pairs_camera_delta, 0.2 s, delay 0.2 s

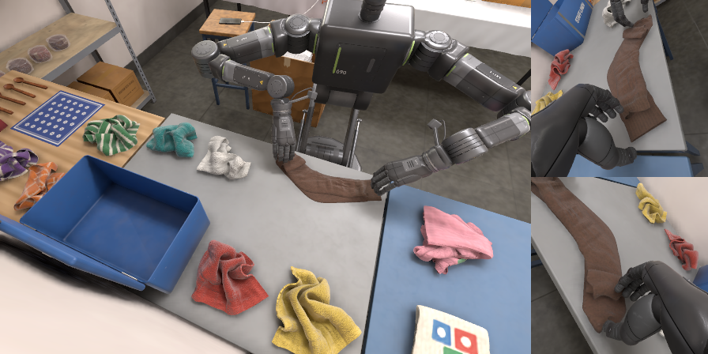R 75 -92 886, 0 54 84, 12 83 -54, 46, tips 15 17 124, 21 77 125, 4 77 125, -12 78 122, -27 80 109. L 381 20 775, 0 55 84, 100 -1 0, 55, tips 14 -12 125, 21 -82 125, 4 -82 126, -13 -82 122, -28 -85 109. Base. Camera 1514, 0 -54 -84

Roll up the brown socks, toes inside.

R: position x=-1 y=-1 z=+2 rotation rx=+0.0 ry=+9.0 rz=+13.7 thumb thumb_x=+0 thumb_y=+0 thumb_z=+0 index index_x=+1 index_y=+1 index_z=+1 middle middle_x=+0 middle_y=-1 middle_z=+0 ring ring_x=+0 ring_y=+0 ring_z=+0 little little_x=+0 little_y=+0 little_z=+0 | L: position x=+0 y=+0 z=+0 thumb thumb_x=+0 thumb_y=+0 thumb_z=+0 index index_x=+0 index_y=+0 index_z=+0 middle middle_x=+0 middle_y=+0 middle_z=+0 ring ring_x=+0 ring_y=-1 ring_z=+0 little little_x=+0 little_y=+0 little_z=+0 | base forward=+0 left=+0 turn_left=+0.0
